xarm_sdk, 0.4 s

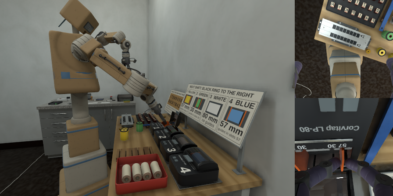R 478 -316 60, 56 -11 -82, 36 92 12, 6, tips 0 -13 145, 0 9 145. L 347 -4 363, 0 0 -100, 0 -100 0, 126, tips 0 75 146, 0 -74 147. Base. Camera -91 -974 367, 54 83 -16, 84 -55 -1
right.set_servo_cartesian([477.5, -316.3, 60.2, 171.4, 33.5, 154.0])
right.set_gripper_position(37)
right.move_thumb(0.0, -12.9, 145.2)
right.move_index(0.0, 9.3, 145.4)
left.set_servo_cartesian([347.0, -4.0, 363.2, -179.9, 0.1, 0.0])
left.set_gripper_position(850)
left.move_thumb(0.0, 74.6, 146.0)
left.move_index(0.0, -74.0, 146.6)
base.move(0.0, 0.0, 0.0)

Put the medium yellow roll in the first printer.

right.set_servo_cartesian([431.5, -311.1, 82.9, 172.5, 22.9, 154.6])
right.set_gripper_position(313)
right.move_thumb(0.0, -34.3, 146.1)
right.move_index(0.0, 34.4, 146.6)
left.set_servo_cartesian([346.9, -4.1, 363.3, -179.9, 0.1, 0.0])
base.move(0.1, 0.2, 0.0)
